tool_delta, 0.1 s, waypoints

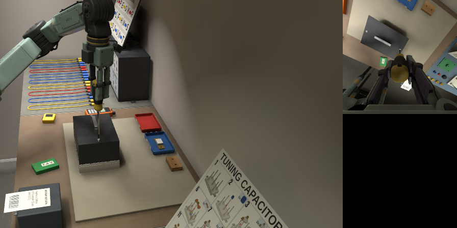R -192 452 1015, -2 100 -1, 73 1 -69, 31. Base. Camera 750, 3 45 89, 100 -7 0

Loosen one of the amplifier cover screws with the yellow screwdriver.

R500500502502501571491 B500500500
